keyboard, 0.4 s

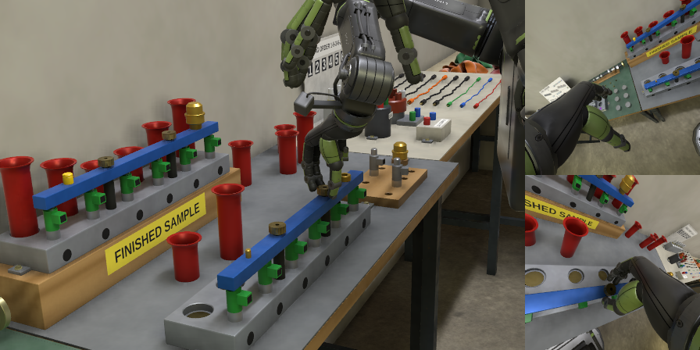R 88 390 1139, 0 100 0, -45 0 89, 33, tips 15 23 124, 23 71 126, 6 71 126, -10 40 65, -22 40 58. L 88 124 716, 0 100 0, 97 0 -24, 96, tips 15 12 123, 21 -106 124, 4 -106 125, -13 -107 122, -28 -104 102. Base. Camera 519, -1 30 95, 100 4 0

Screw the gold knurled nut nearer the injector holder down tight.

R> d1 f1 q47 x1 ring 0 0 1
